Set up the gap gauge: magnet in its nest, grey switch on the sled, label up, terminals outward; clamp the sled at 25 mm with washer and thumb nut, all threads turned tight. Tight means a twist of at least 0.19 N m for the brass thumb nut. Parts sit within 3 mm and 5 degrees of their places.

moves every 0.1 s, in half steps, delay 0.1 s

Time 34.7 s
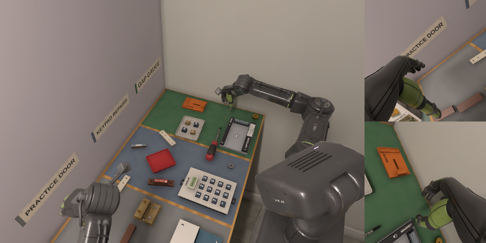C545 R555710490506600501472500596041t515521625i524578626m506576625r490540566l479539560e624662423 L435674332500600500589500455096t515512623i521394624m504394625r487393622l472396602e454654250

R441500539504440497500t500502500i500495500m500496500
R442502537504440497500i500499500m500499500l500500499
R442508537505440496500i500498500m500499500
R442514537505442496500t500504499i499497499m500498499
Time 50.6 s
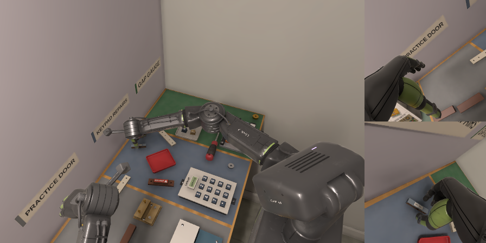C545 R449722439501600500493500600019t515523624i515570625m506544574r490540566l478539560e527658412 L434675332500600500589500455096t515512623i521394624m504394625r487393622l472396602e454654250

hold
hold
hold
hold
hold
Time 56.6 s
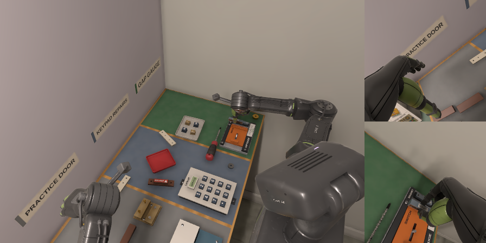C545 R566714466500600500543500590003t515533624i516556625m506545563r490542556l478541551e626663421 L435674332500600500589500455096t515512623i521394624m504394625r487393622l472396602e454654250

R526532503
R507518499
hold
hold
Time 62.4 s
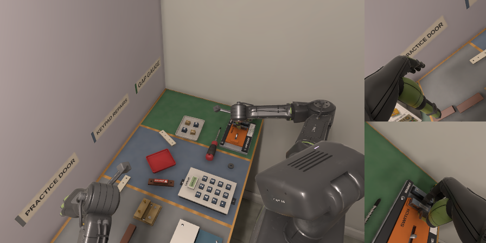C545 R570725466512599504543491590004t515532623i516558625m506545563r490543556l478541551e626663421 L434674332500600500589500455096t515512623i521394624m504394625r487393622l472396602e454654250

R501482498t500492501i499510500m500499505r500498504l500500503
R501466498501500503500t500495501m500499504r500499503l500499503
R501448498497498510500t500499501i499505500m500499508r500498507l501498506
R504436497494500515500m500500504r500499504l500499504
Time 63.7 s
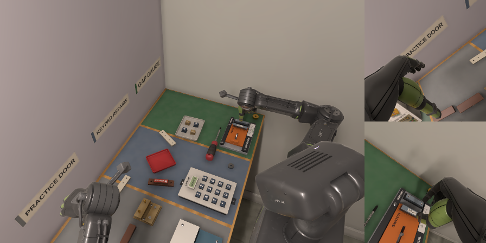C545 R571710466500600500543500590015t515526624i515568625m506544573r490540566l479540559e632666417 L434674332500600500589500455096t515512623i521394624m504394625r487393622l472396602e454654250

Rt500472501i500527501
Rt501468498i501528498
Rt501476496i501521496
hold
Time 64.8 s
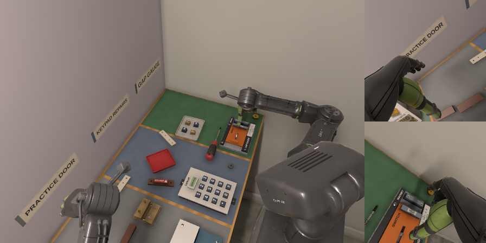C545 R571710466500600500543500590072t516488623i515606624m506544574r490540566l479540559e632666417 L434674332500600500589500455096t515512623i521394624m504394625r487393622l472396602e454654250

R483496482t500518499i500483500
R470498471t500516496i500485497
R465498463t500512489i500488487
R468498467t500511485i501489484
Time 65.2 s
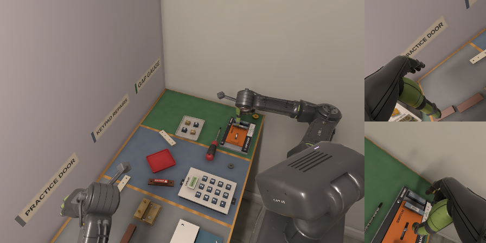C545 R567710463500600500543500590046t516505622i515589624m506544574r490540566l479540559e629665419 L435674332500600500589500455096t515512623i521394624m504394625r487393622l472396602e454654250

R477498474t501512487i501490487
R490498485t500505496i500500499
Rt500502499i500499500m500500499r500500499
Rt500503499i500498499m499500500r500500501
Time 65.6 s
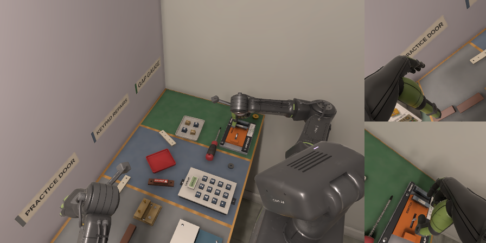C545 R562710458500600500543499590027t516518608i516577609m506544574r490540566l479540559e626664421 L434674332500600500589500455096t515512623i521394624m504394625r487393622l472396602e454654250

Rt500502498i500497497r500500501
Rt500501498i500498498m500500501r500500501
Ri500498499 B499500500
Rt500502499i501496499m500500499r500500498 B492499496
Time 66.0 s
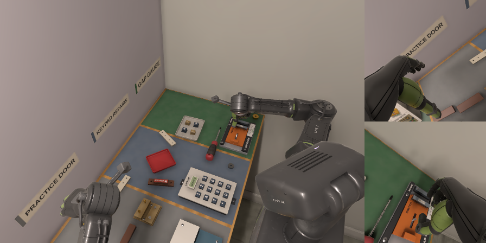C545 R562710458500600500543500590025t516520607i516575608m506544574r490540567l479540559e626664421 L435674332500600500589500455096t515512623i521394624m504394625r487393622l472396602e454654250

Rt500505499i501494498m500500497r500500497l500500497 B479496490
Rt500502500i500499500m500499500r500500499l500499501 B464494483
Ri500499500m500500501l500500501 B452492478
Ri499502501r500500502 B444491474
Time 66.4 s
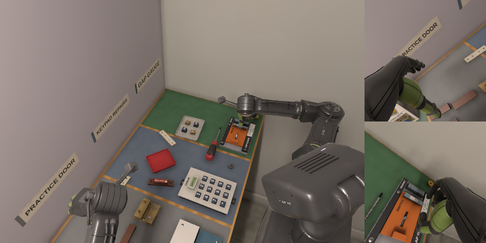C545 R572710456501600500546500589019t516523606i517570606m506543573r490540564l479539558e638664417 L442675334501600500588499452096t515512623i521394624m504394625r487393622l472396602e460654250

B441490473
B443491474
Ri500501500 B450492477
B460494482
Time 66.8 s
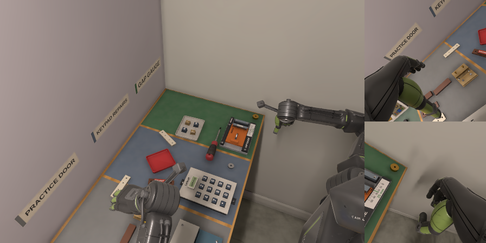C545 R611710446500600500552500585021t516522606i517572607m506544574r490540566l479539559e670664403 L471674335500600500584500446096t515512623i521394624m504394625r487393622l472396602e480654250

B474496488
B489498494
hold
hold
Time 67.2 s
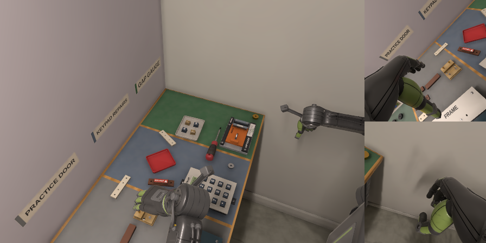C545 R628709440500600501556500583021t516522606i517573607m506544574r490540566l479539559e685663395 L484674334500600500582500443096t515512623i521394624m504394625r487393622l472396602e490654250

R497498501500500500500
R506496496
hold
hold
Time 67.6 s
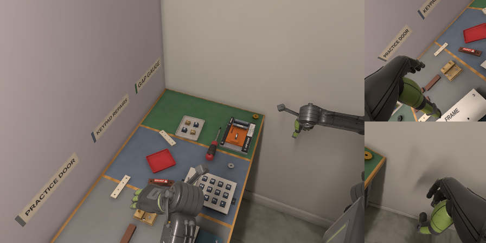C545 R626710442500600500556500583021t516522606i517573607m506544574r490540566l479539559e685664395 L482675335501600500582499442096t515512623i521394624m504394625r487393622l472396602e489654250

hold
hold
hold
R488498493500494500500
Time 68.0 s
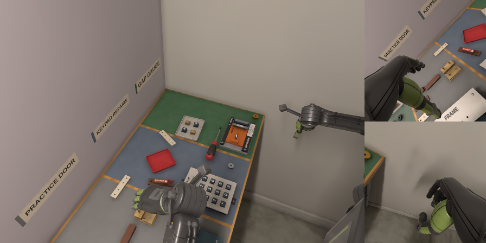C545 R627710441500600500556500583021t516522606i517573607m506544574r490540566l479539559e685664395 L483674335500600500582500442096t515512623i521394624m504394625r487393622l472396602e490654250

R471496485500488500500
R449496477500478500500
R430498470500470500500
R419498466500466500500
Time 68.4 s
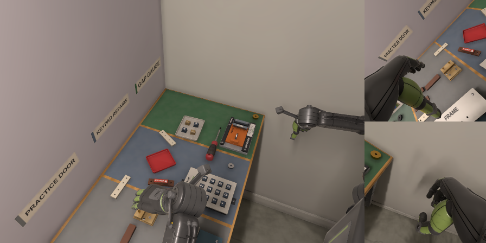C545 R621710439500600500548500588021t516522606i517573607m506544574r490540566l479539559e682662397 L483674335500600500582500442096t515512623i521394624m504394625r487393622l472396602e490654250

R413498464500464500500
R410498465499464502500
R411498464499462502500
R413498464500462500500
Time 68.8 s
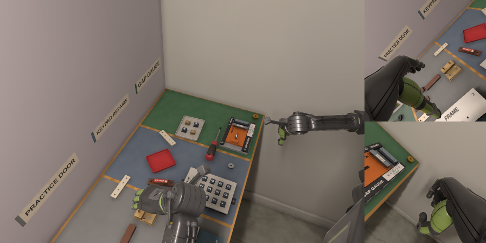C545 R602710432500600500523500597021t516522606i517573607m506544574r490540566l479539559e673659404 L482674335500600500582500442096t515512623i521394624m504394625r487393622l472396602e490654250

R413496464500462500500
R410496465499464502500e438478524
R410498465499464502500e437474522
R413502464500462500500
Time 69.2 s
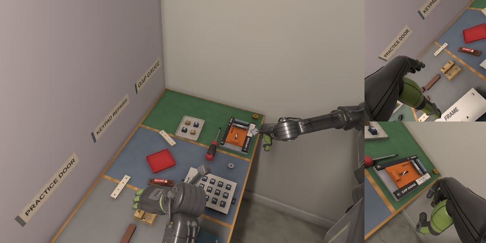C545 R583710425500600500496500600021t516522606i517573607m506544574r490540566l479539559e660655410 L483674335500600500582500442096t515512623i521394624m504394625r487393622l472396602e490654250

R413510464500462500500
R413526464499464502500
R419542466499466502500
R436560472501472503500
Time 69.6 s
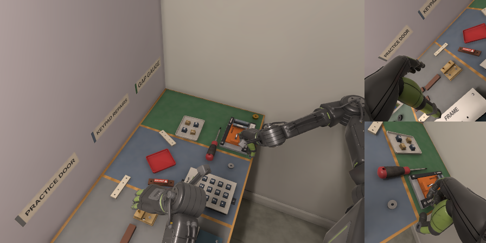C545 R564713418501600500468500595021t516522606i517573607m506544574r490540566l479539559e645652414 L483674335500600500582500442096t515512623i521394624m504394625r487393622l472396602e490654250

R456570482501480503500
R478562490499490502500
R493544495e480510501
R501520498e492502499
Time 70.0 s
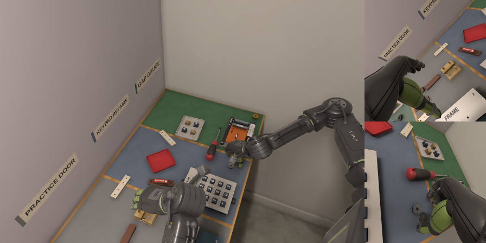C545 R553727414500600500454500589021t516522606i517573607m506544574r490540566l479539559e635656415 L482674335500600500582500442096t515512623i521394624m504394625r487393622l472396602e490654250

R501504496
R503500497
hold
hold
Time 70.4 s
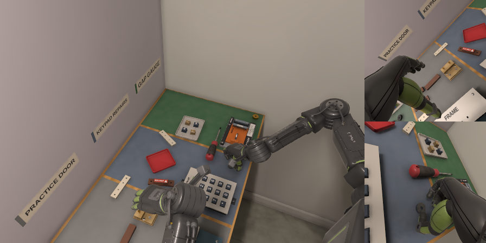C545 R553729414500600500454500589021t516522606i517573607m506544574r490540566l479539559e634657415 L483674335500600500582500443096t515512623i521394624m504394625r487393622l472396602e490655250

hold
R501500498
R503500499
hold
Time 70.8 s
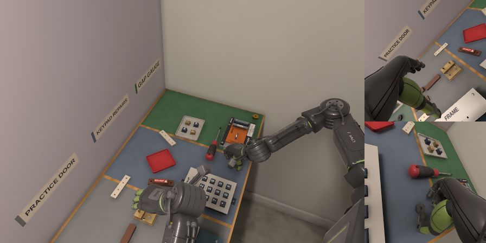C545 R553730414500600500454500589021t516522606i517573607m506544574r490540566l479539559e634657415 L482674335500600500582500442096t515512623i521394624m504394625r487393622l472396602e490654250

hold
hold
R502508494
R503520491
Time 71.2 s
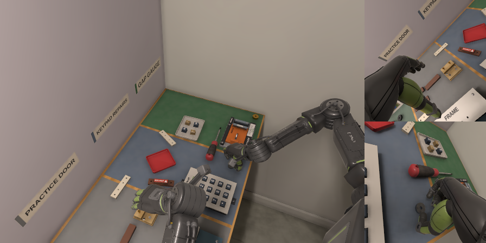C545 R553730414500600500454500589021t516522606i517573607m506544574r490540566l479539559e634657415 L483674335500600500582500442096t515512623i521394624m504394625r487393622l472396602e490654251

R503524492
R501520496
R501512498
hold
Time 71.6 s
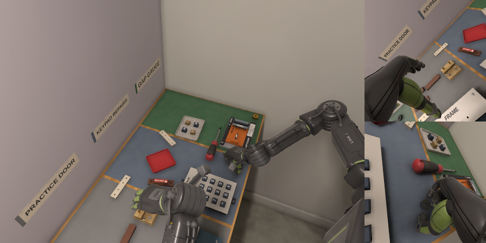C545 R553735413500600500454500589021t516522606i517573607m506544574r490540566l479539559e633659415 L482674335500600500582500442096t515512623i521394624m504394625r487393622l472396602e490654251

hold
Rt501505500i500496501
hold
Ri501496500
Ri501495500
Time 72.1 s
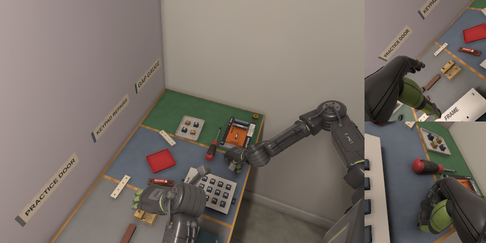C545 R553735414499600500454500589016t517526606i517569608m506544574r490540566l479539559e633659415 L482674335500600500582500442096t515512623i521394624m504394625r487393622l472396602e490654251

hold
Rt500501500i500496500
Rt500502500i500496500
Rt500503500i500496500
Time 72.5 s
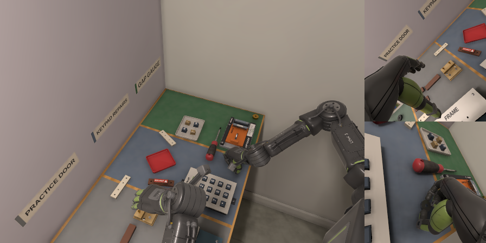C545 R553735414500600500454500589012t517527606i518565607m506544574r490540566l479539559e633659415 L482674335500600500582500442096t515512623i521394624m504394625r487393622l472396602e490654250

Rt500499500i500499500
Rt500501499i500498499m500500498r500500498l500500499
R501500496t501503498m500500497r500500497l501500497
Rt501504499i501496499m500500497
Rm500500497r500500497
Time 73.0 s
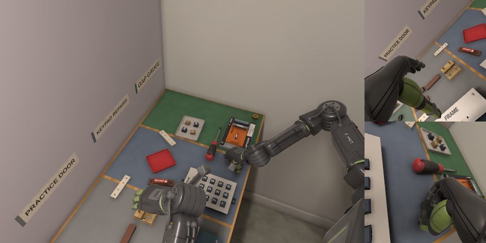C545 R553735413500600500454500589010t517528606i518564607m506544572r490540565l479540558e633659415 L483674335500600500582500442096t515512623i521394624m504394625r487393622l472396602e490654250

R501500498t500503499m500500497r500500497l500500498
Rm500500497l500500498
Rm500500497r500500497l500500498
Rm500500497l500501498
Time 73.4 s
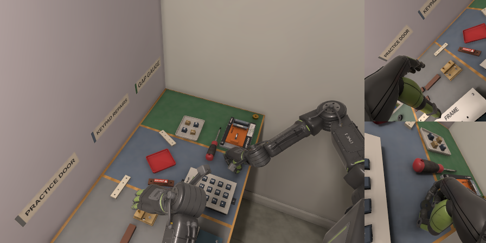C545 R553735413499600500454500589010t518529606i518564607m506544569r490540561l479540555e633659415 L483674335500600500582500442096t515512623i521394624m504394625r487393622l472396602e490654251

hold
Rm500501498r500501498l500501498
R501496498
R501490498
R501480498r499502499
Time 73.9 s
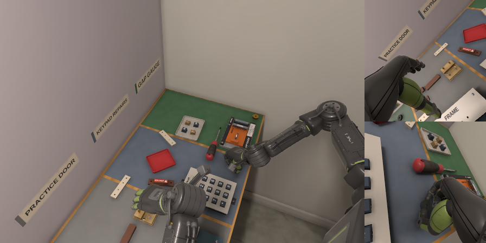C545 R553735413500600500454500589010t518529606i518564608m506544565r490541558l478541553e633659415 L483674335500600500582500442096t515512623i521394624m504394625r487393622l472396602e490655251

R502468501
R502456501
R503434510503498499500
R507418522503496499500
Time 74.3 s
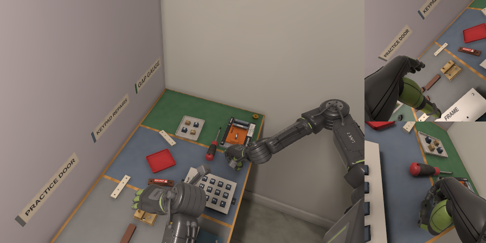C545 R553730414500600500454500589010t518529606i518564608m506545565r490542557l478541552e635657415 L483674335500600500582500442096t515512623i521394624m504394625r487393622l472396602e490654251

R513418545500492500500
R519428566500488500500e556480493
R524452585500486500500e552490491
R527478597500486500500e548502492
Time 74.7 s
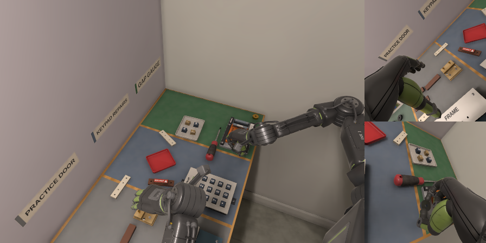C545 R556713423500600500449500586010t518529606i518564608m506545565r490542557l478541552e644653414 L482674335500600500582500442096t515512623i521394624m504394625r487393622l472396602e490654250

R529502602502484501500e539510493
R527518597502484501500
R523540578502488501500
R517556557502490501500
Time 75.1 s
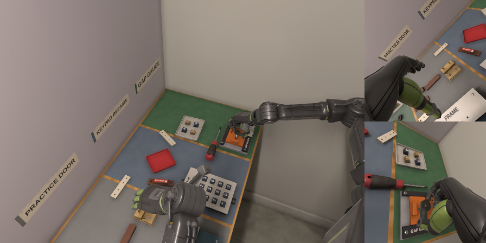C545 R562713444500600500440500580010t518529606i518564608m506545565r490542557l478541552e652654412 L483674335500600500582500442096t515512623i521394624m504394625r487393622l472396602e490654250

R511554529
R503540510
R501520498
hold
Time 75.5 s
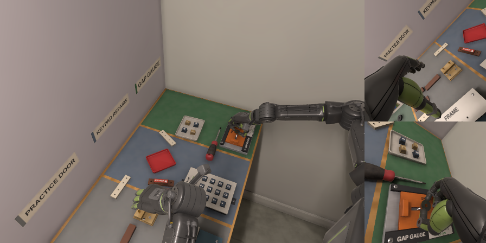C545 R564724453499600500436499577010t518529606i518564608m506545565r490542557l478541552e652657413 L483674335500600500582500442096t515512623i521394624m504394625r487393622l472396602e490655250

hold
hold
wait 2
R499496497
R498494495
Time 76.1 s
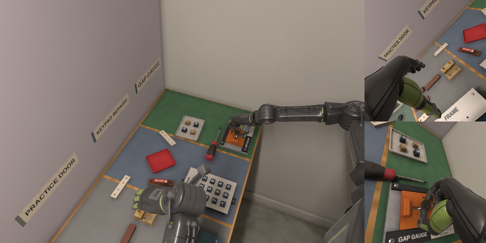C545 R564725453499600501436499577010t518529606i518564608m506545565r490542557l478541552e652658413 L483674335500600500582500442096t515512623i521394624m504394625r487393622l472396602e490654250

hold
hold
hold
R503498499497500501500
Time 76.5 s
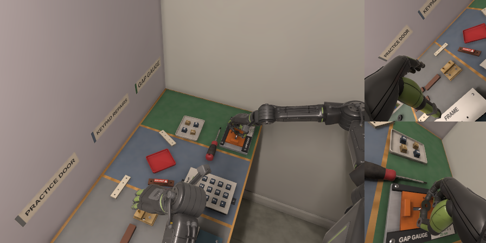C545 R564725453499600501436499577010t518529606i518564608m506545565r490542557l478541552e651657413 L483674335500600500582500442096t515512623i521394624m504394625r487393622l472396602e490654250

R506502502494500500500
R506504502494500498500
R503506499
R501506496
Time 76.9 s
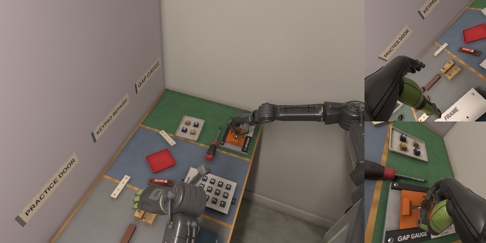C545 R565726453500600497436502577010t518529606i518564608m506545565r490542557l478541552e651658413 L483674335500600500582500442096t515512623i521394624m504394625r487393622l472396602e490654250

R501506496
R499506496
R501508498
R501508498
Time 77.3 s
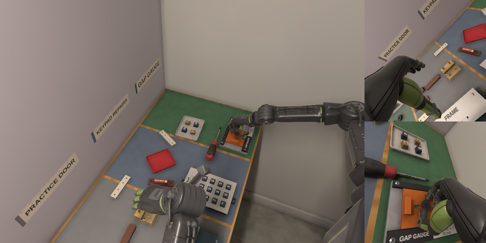C545 R565728453500600498436502577010t518529606i518564608m506545565r490542557l478541552e651658413 L483674335500600500582500442096t515512623i521394624m504394625r487393622l472396602e490654250

R501508498
R501506496
R501506496
R501504496
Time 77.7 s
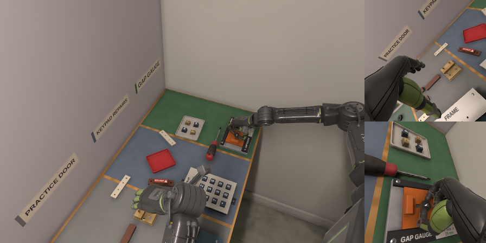C545 R565730453500600498436502577010t518529606i518564608m506545565r490542557l478541552e650659413 L483674335500600500582500442096t515512623i521394624m504394625r487393622l472396602e490654250

R501496498
R501496498
hold
hold
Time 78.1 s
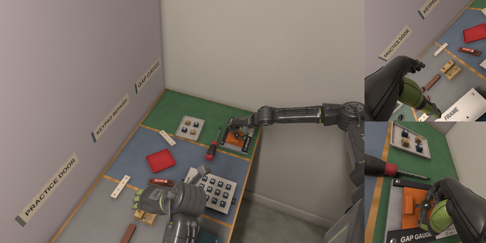C545 R565730453500600497436502577010t518529606i518564608m506545565r490542557l478541552e650659413 L483674335500600500582500442096t515512623i521394624m504394625r487393622l472396602e490654250

hold
hold
Rt500501499i500497498
Rt500501500i500499500
Rt500499500i500501500
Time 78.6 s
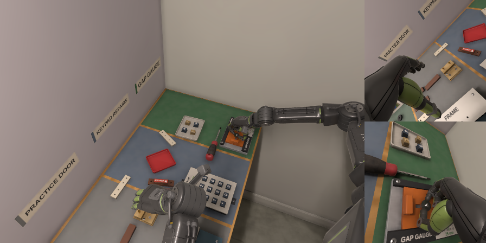C545 R565730453500600498436502577010t518529606i518564608m506545565r490542557l478541552e650659413 L483674335500600500582500442096t515512623i521394624m504394625r487393622l472396602e490654250

Rt500496500i500504500
Rt499494500i499506500
Rt499494500i499506500m500499504r500500502l500500502
Rt499498500i499503500m500499507r501497504l501497503
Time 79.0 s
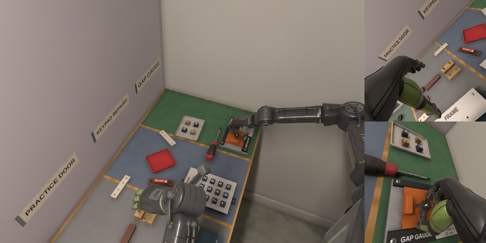C545 R565730453500600497436502577016t517525607i518568608m506545565r490542557l478541552e650659413 L483674335500600500582500442096t515512623i521394624m504394625r487393622l472396602e490654250

Rm500499507r500498506l501498505
Rt500501500i500501500m500500505r500500504l500500503
Rm500500503r500501503l500500503
R501494496r500500502
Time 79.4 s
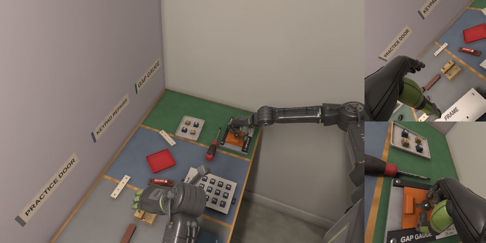C545 R565730453500600498436502577019t516523607i517571608m506543572r490540563l479539557e650659413 L483674335500600500582500442096t515512623i521394624m504394625r487393622l472396602e490654250

R501484496r500500502l500500502
R501472498r500500502
R501458498502500501500i500499500
R501450496l501500501
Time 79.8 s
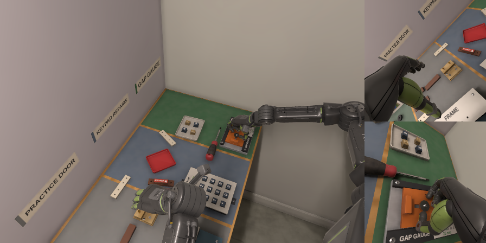C545 R565727453500600498436502577019t517523607i517571608m506543574r490541565l478539559e651658413 L483674335500600500582500442096t515512623i521394624m504394625r487393622l472396602e490654250

R499456496503500499500
R499468497
R499482497502500501500
Rr500499500
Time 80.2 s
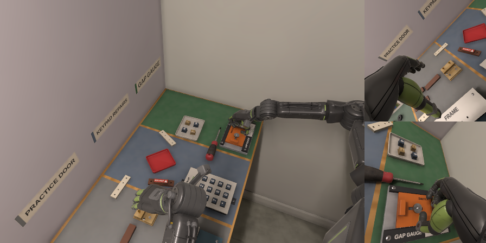C545 R565719453500600499436501577018t517523607i517570607m506543574r490541566l479539560e653657412 L483674335500600500582500442096t515512623i521394624m504394625r487393622l472396602e490654250

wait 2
Ri500500501
Rt501497505i500505507m500500506
Rt501487514i501516515m499503523
Rt500475517i503527516m499525544
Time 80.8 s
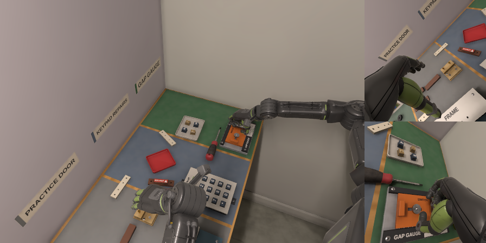C545 R565718453500600499436500577019t517523608i517572610m506543575r490540566l479539560e653657412 L483674335500600500582500442096t515512623i521394624m504394625r487393622l472396602e490654250

Rt500470511i504526509m500557543
Ri506517501m501559526
Rt498490499i504508499m501535506
Rt498496498i503503499m501515499
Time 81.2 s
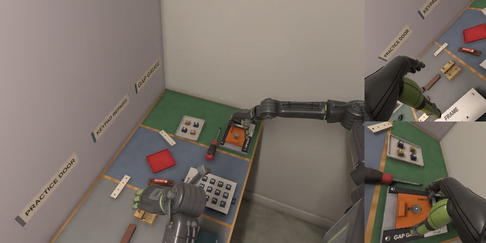C545 R565718453500600499436500577090t517492624i521603625m505592626r490540566l479539560e653657412 L483674335500600500582500442096t515512623i521394624m504394625r487393622l472396602e490654250

Rt498497499
hold
hold
hold
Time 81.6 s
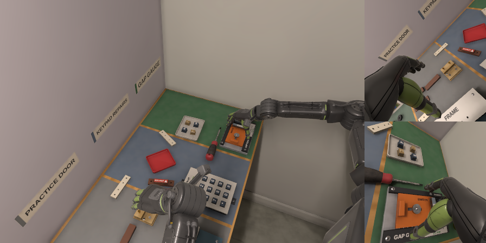C545 R565718453500600499436500577096t515487623i524602625m506606625r490540566l479539560e653657412 L483674335500600500582500442096t515512623i521394624m504394625r487393622l472396602e490654250

R506482502503498499500t500507502i500495500m500492501
R513468511503494497500t500512502i500490500m500487501
R531462532507486492500t500511501m500488500
R549464554511476487500t500511500m500489500
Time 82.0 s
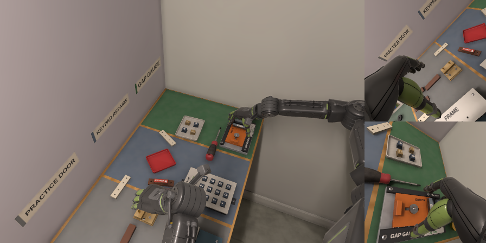C545 R566715454501600501435500576089t515493625i523596627m506599626r490540566l479539560e654656412 L483674335500600500582500442096t515512623i521394624m504394625r487393622l472396602e490654250

R562476565516470486500t500509500i500493499m500489500
R568490571517468487500t500511500i500490500m500488500
R570500572517468487500t500511500i500489500m500488500
R568512569519470488500t500510500i500490500m500495500
